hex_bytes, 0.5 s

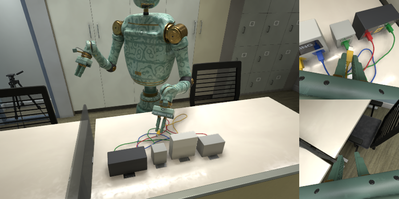R -480 411 1103, -39 77 -51, -80 -1 60, 27. L 49 578 722, -24 77 -59, -92 0 38, 14. Base. Camera 685, 0 48 88, 100 0 0

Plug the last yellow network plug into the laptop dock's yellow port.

800800800800800800C02A37C61AB6A587F751EFEE800800800
